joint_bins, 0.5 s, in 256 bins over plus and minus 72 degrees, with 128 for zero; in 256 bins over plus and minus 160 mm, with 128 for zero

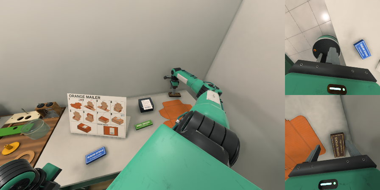R joints 5 74 -1 55 73 -85 -75, 397 -855 84, -1 0 -100, 66 -75 -1, 82. L joints 54 40 -70 126 64 -102 101, 426 138 119, 1 1 -100, 39 -92 0, 0. Torso joints 745. Base. Head -49 40. Camera 110 -67 685, 50 -57 -65, -75 -66 0

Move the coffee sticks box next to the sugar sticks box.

147 124 118 113 120 126 118 190 130 127 125 130 129 129 135 0 128 128 128 128 128 128
